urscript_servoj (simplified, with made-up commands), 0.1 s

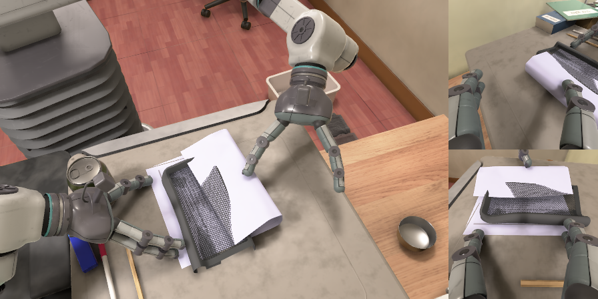R joints 71 35 -84 88 -75 35 -147, 561 68 47, 11 79 -61, 99 -9 6, 126, tips 0 -76 145, 12 74 147, -12 74 147. L joints 19 46 -7 94 -92 51 -147, 644 284 86, 60 -60 -53, -74 -66 -9, 126, tips 0 75 145, 12 -74 147, -12 -74 147. Torso joints 186. Camera 875 51 571, -55 27 -79, 51 86 -7
right: servoj([1.2353, 0.6154, -1.4627, 1.5339, -1.3004, 0.6162, -2.5684])
right: rq_move(0)
right: set_thumb([0.000, -0.076, 0.145])
right: set_index([0.012, 0.074, 0.147])
right: set_middle([-0.012, 0.074, 0.147])
left: servoj([0.3326, 0.8086, -0.1304, 1.6390, -1.6007, 0.8883, -2.5630])
left: rq_move(0)
left: set_thumb([0.000, 0.075, 0.145])
left: set_index([0.012, -0.074, 0.147])
left: set_middle([-0.012, -0.074, 0.147])
set_torso([0.186])

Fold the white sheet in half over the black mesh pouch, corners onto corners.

right: servoj([1.2380, 0.6169, -1.4671, 1.5381, -1.3117, 0.6117, -2.5641])
right: set_thumb([0.000, -0.075, 0.145])
left: servoj([0.3430, 0.8050, -0.1347, 1.6277, -1.5910, 0.9005, -2.5796])
left: set_thumb([0.000, 0.076, 0.146])
left: set_middle([-0.012, -0.073, 0.147])
